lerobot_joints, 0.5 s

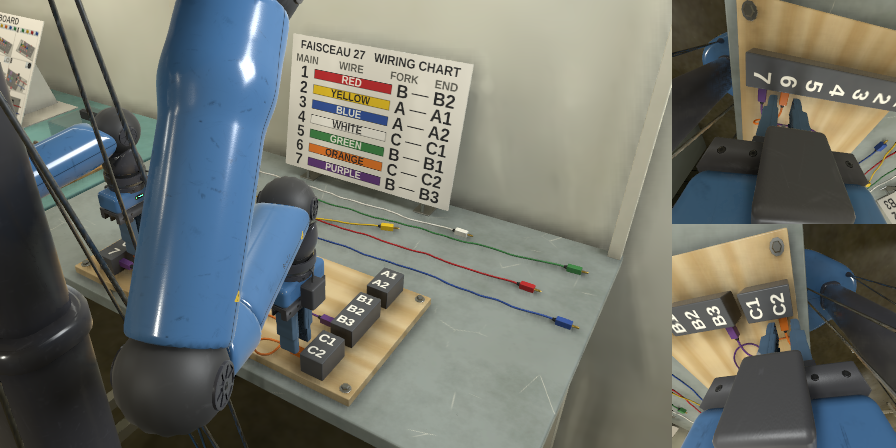R joints -19 -45 139 -1 -95 109, 162 -190 913, -1 -2 -100, -100 0 1, 20. L joints -10 -37 136 0 -100 100, 211 194 913, 0 1 -100, 100 0 0, 20. Torso joints 768. Base. Camera -378 -611 1534, 71 46 -53, 54 -84 0
{"right_j1.pos": -19.1, "right_j2.pos": -45.1, "right_j3.pos": 139.3, "right_j4.pos": -0.7, "right_j5.pos": -94.9, "right_j6.pos": 109.0, "right_grip.pos": 21, "left_j1.pos": -10.1, "left_j2.pos": -36.7, "left_j3.pos": 136.5, "left_j4.pos": -0.4, "left_j5.pos": -99.7, "left_j6.pos": 100.0, "left_grip.pos": 21, "t1.pos": 767.7, "forward.pos": 0.0, "left.pos": 0.0, "turn_left.pos": 0.0}

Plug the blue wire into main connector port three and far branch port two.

{"right_j1.pos": 6.7, "right_j2.pos": -32.7, "right_j3.pos": 139.2, "right_j4.pos": -3.8, "right_j5.pos": -108.3, "right_j6.pos": 82.2, "right_grip.pos": 21, "left_j1.pos": -12.6, "left_j2.pos": -26.5, "left_j3.pos": 136.2, "left_j4.pos": 0.0, "left_j5.pos": -109.5, "left_j6.pos": 102.6, "left_grip.pos": 21, "t1.pos": 767.7, "forward.pos": 0.1, "left.pos": 0.1, "turn_left.pos": 0.0}
